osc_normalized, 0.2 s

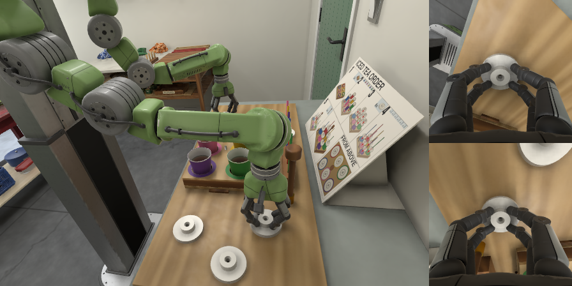R 568 -211 36, 0 0 -100, -99 11 0, 21, tips 18 -18 146, 18 18 146, -18 18 146, -18 -19 146. L 374 349 36, 0 0 -100, 87 50 0, 32, tips 19 24 147, 18 -24 147, -18 -24 147, -18 24 146. Base. Camera 579 -597 524, -23 80 -55, 97 20 -12

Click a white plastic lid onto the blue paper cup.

[0.000, 0.000, 0.000, 0.000, 0.000, 0.000, 0.76, 0.000, 0.009, -0.003, 0.000, -0.015, -0.003, 0.000, -0.015, -0.003, 0.000, 0.013, -0.003, 0.000, 0.000, 0.000, 0.000, 0.000, 0.000, 0.49, 0.000, 0.000, 0.000, 0.000, 0.000, 0.000, 0.000, 0.000, 0.000, 0.000, 0.000, 0.000, 0.000, 0.000, 0.000]
